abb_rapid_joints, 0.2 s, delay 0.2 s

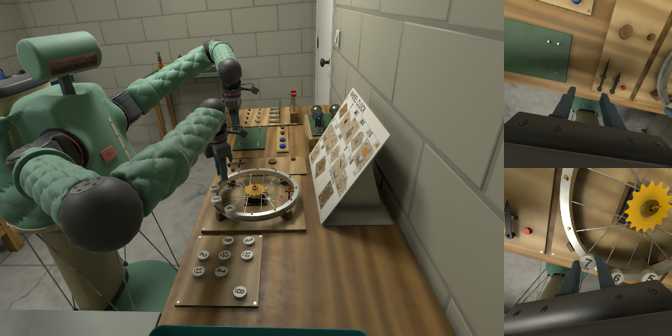R joints 103 43 -94 130 -79 88 -125, 556 -89 64, 0 0 -100, 52 -86 0, 28. L joints 116 51 -101 129 108 -88 77, 572 166 129, 0 0 -100, 2 -100 0, 45. Torso joints 511. Base. Camera 780 -947 559, -13 87 -48, 99 10 -8
T_ROB_R: MoveAbsJ [103.5,43.3,-93.8,130.1,-79.2,87.7,-124.9], vmax, fine, tool0;
T_ROB_R: g_MoveTo 28.3;
T_ROB_L: MoveAbsJ [116.3,51.0,-100.8,128.6,108.4,-87.7,76.7], vmax, fine, tool0;
T_ROB_L: g_MoveTo 45.3;
Set_torso [511.3];
Set_base [0.0,0.0,0.0];

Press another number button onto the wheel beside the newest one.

T_ROB_R: MoveAbsJ [102.3,43.2,-94.5,130.3,-80.9,87.1,-124.7], vmax, fine, tool0;
T_ROB_R: g_MoveTo 0.3;
T_ROB_L: MoveAbsJ [116.3,51.0,-100.8,128.4,108.4,-87.7,76.6], vmax, fine, tool0;
